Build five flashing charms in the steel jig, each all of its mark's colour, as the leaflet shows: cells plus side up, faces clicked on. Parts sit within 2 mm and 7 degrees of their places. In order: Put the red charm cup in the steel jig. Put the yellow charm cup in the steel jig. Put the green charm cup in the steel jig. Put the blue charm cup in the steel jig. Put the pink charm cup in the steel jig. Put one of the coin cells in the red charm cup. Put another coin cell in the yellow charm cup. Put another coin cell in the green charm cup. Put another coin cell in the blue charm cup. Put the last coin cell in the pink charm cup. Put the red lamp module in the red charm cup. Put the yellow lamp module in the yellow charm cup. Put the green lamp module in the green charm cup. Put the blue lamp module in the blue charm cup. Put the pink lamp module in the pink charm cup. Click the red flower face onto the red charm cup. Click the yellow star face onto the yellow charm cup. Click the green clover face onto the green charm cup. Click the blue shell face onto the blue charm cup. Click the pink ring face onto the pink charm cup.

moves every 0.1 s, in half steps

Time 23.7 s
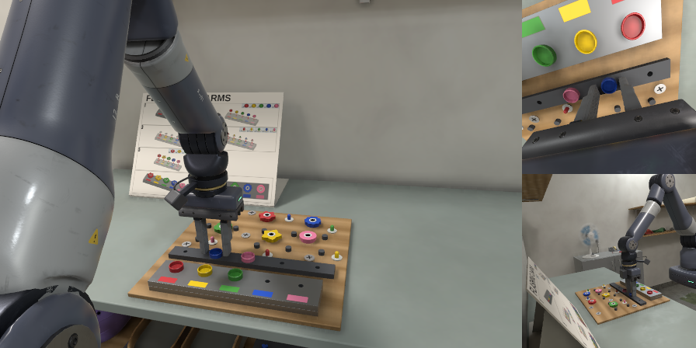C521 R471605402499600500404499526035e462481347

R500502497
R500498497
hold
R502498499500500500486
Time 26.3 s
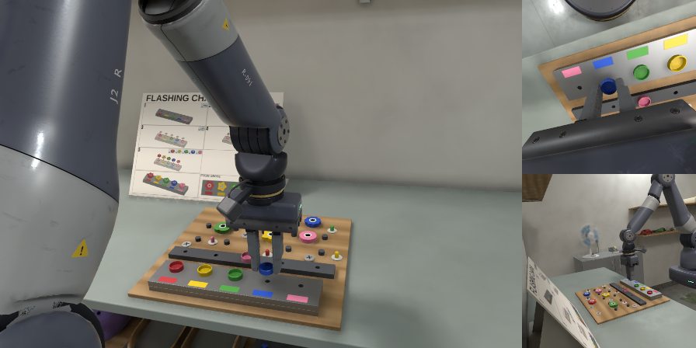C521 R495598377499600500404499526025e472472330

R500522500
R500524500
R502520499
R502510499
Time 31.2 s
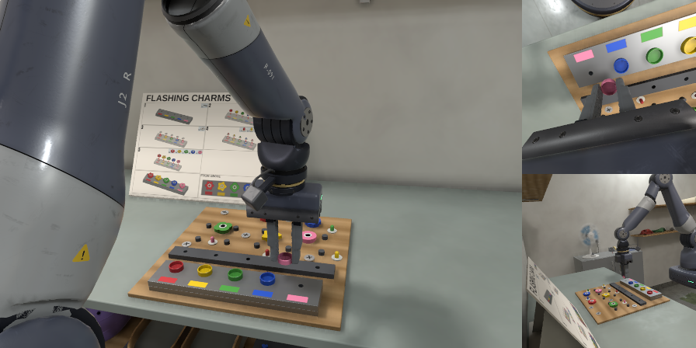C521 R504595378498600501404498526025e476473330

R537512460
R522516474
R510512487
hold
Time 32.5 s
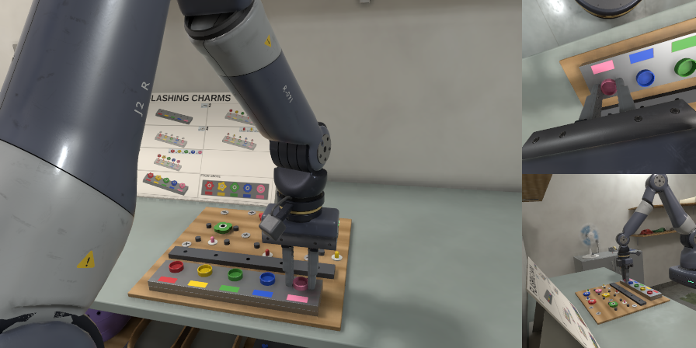C521 R509603373499600500404499527025e481475331

hold
hold
R500500500500500500510
hold
hold
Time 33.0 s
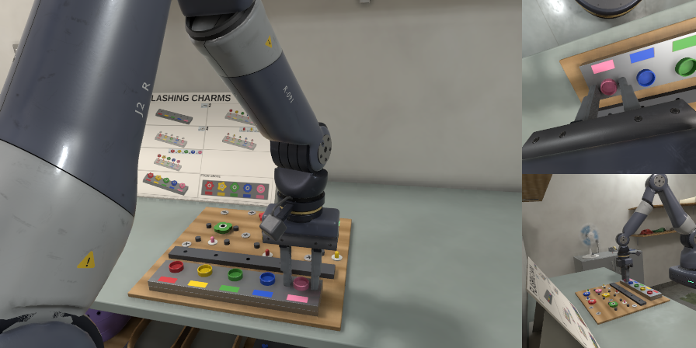C521 R509603373499600500404499527035e481476332

R499498498
hold
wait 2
R498486501500500500494
R498472507
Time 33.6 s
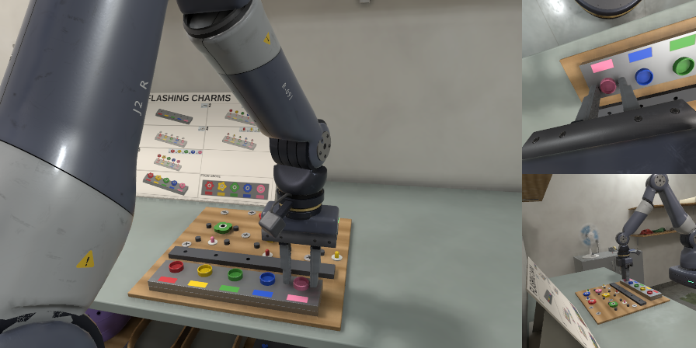C521 R509601374499600500404499527029e481475331

R491468530
R485474554
R477482576
R473490590502500499500
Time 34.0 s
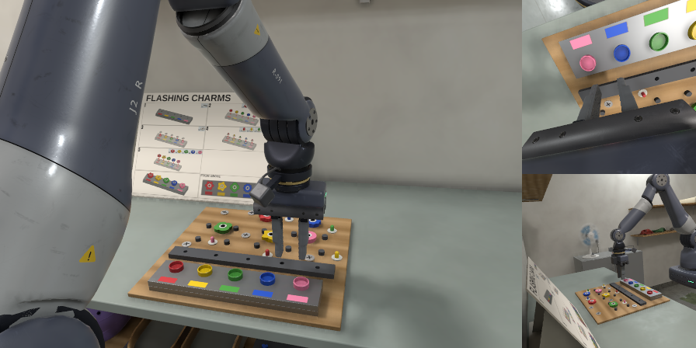C521 R505596387499600500404499526029e478475334

R470496599
R469498601
R470500602
R470498602
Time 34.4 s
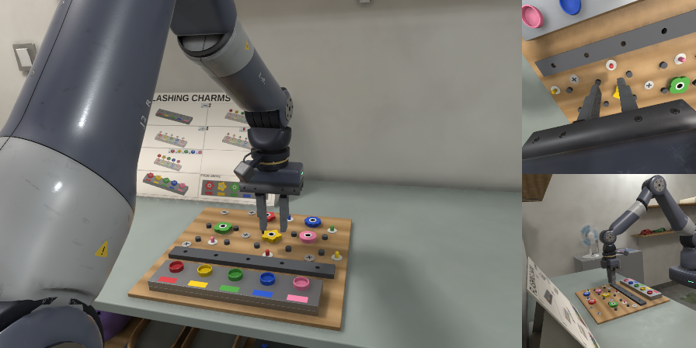C521 R499596407500600500404499526029e475483345

R470498599
R469498601
R470500599503500500500
R472500601
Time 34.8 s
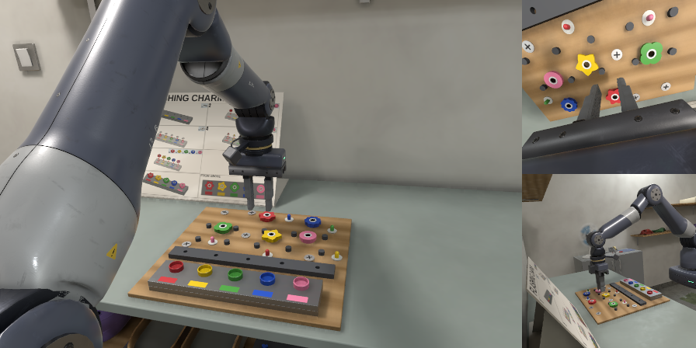C521 R492596432499600501404499526029e472494358

R474506591
R475514580
R485522557
R493526532
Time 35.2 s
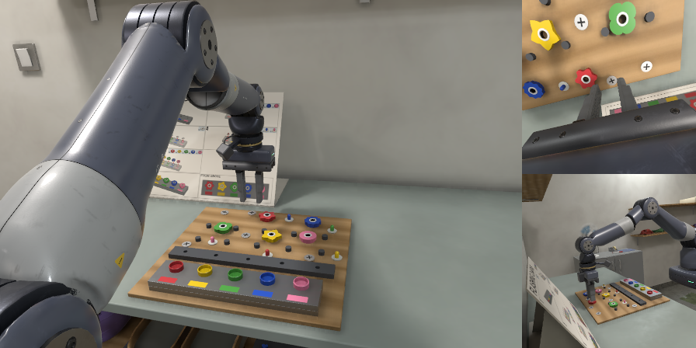C521 R487601447499600501403499526029e470509369

R497516513
R498504501
hold
hold
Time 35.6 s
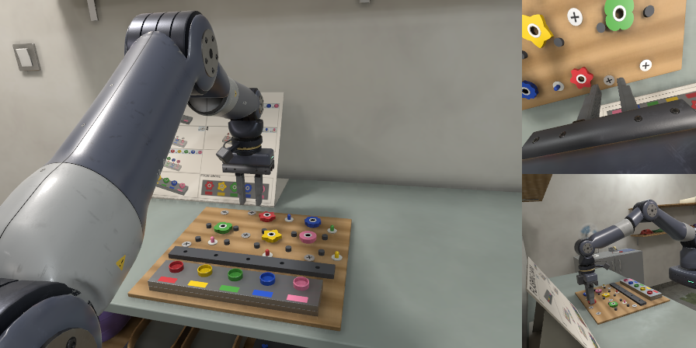C521 R487602448499600501403499526029e470511370

R502520499
R503538500
R503536500
R502518499
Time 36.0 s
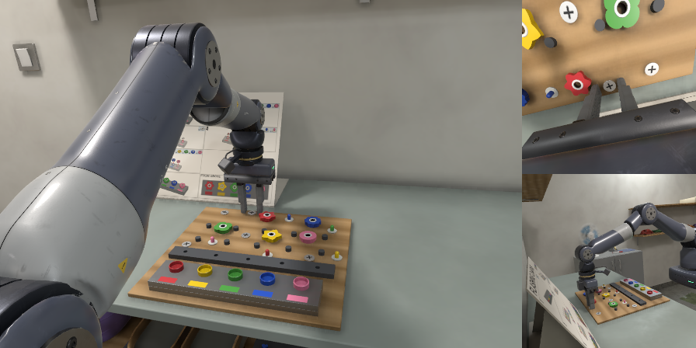C521 R487609448499600501403499526029e471514371

R499508498
hold
hold
R500500497501498502497
hold
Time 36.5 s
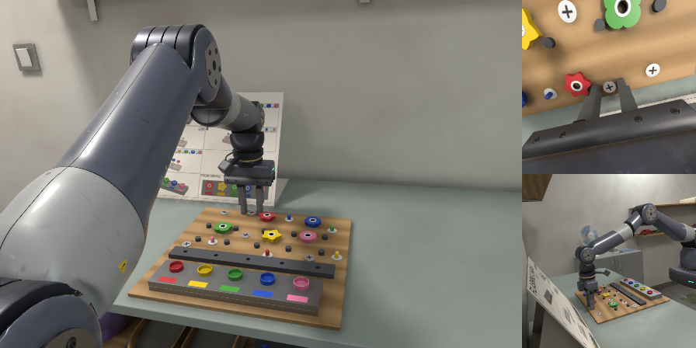C521 R487609448499600501403499526026e471515371

R499500498500500500497
hold
R499500498500500500497
hold
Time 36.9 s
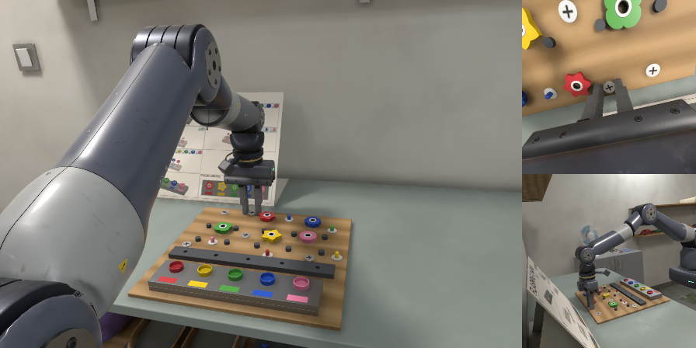C521 R487609448499600501403499526020e471515372

R500500497501500502497
hold
R500500497500500500497
hold
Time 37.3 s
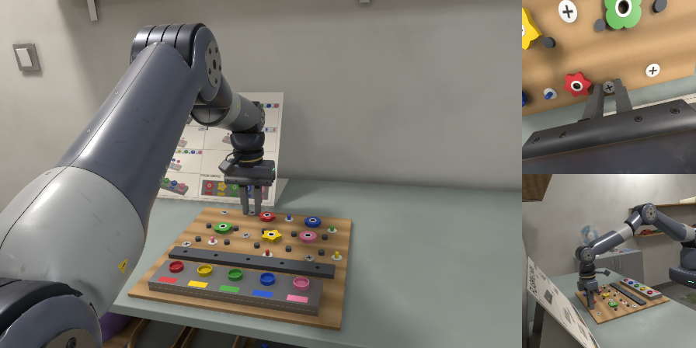C521 R487609448499600502403499526019e471515371

hold
R499486498
R500470497
R498450491
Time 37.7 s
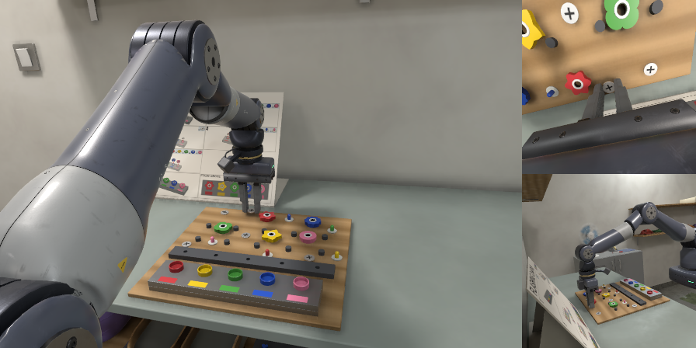C521 R487606448499600501403499526019e471513371

R491442479
R477446457
R465460433
R458476418
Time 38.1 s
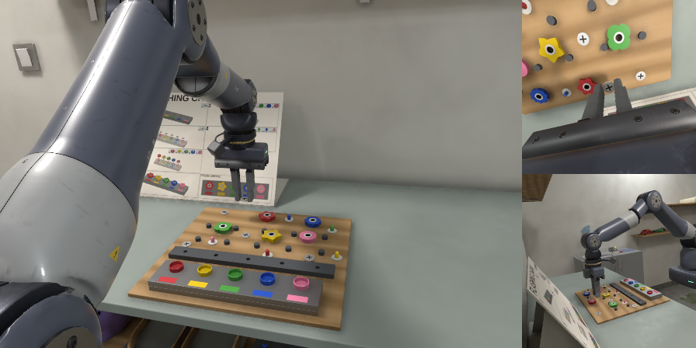C521 R482596439499600502403499526019e468499363

R453492412497502500500
R452498410
R452500410
R452498407
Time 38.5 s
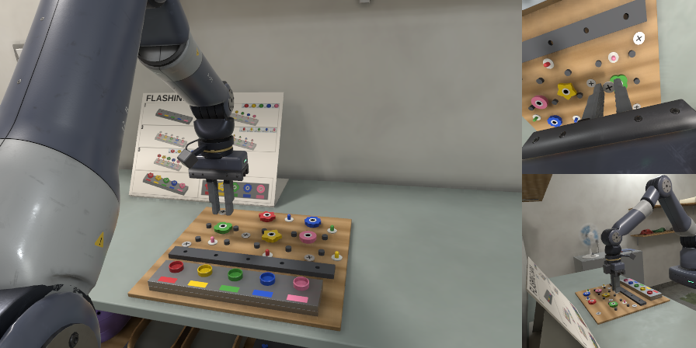C521 R472595420500600501404500527019e462485352

R453500409
R455500410
R456500412
R456502415
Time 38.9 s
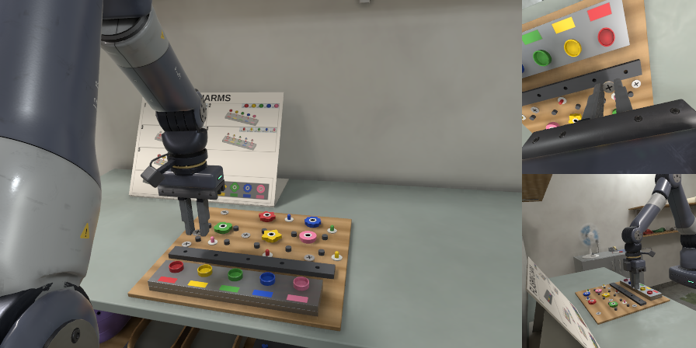C521 R462595401500600501404500527019e457475340

R462508425498500501500
R472516448
R482520466
R492512484
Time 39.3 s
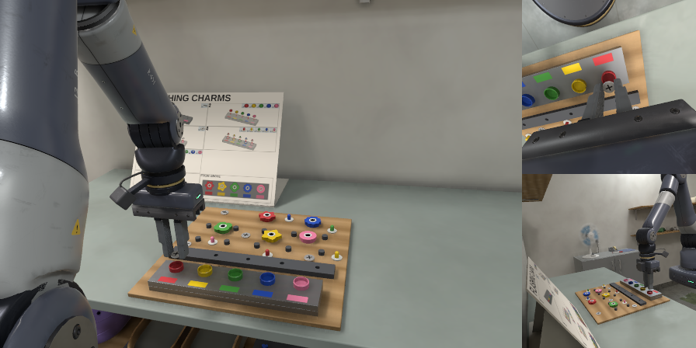C521 R456597389500600500404500527019e454472335

hold
hold
hold
hold
R502508499
